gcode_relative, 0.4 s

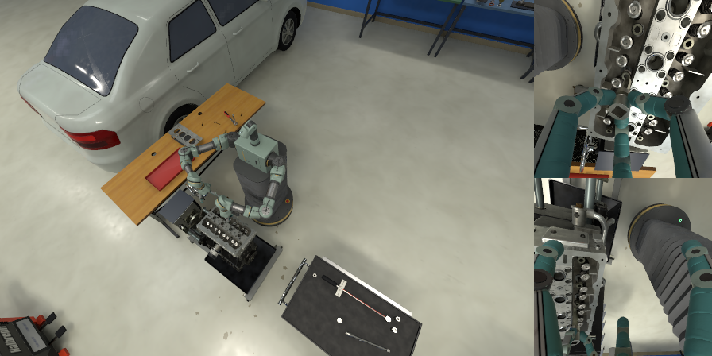R 466 -143 1025, -12 8 -99, -96 25 14, 142, tips 0 -82 146, 71 41 147, -71 41 147. L 527 78 993, 9 -1 -100, 72 69 5, 16, tips 0 15 144, 15 -9 144, -12 -9 144. Base. Camera 748 730 2515, -36 -34 -87, -57 82 -9

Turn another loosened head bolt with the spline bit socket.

T2 G91 G1 X-0.5 Y0.5 Z3.3 A2.9 B0.6 C-14.6 S0.8
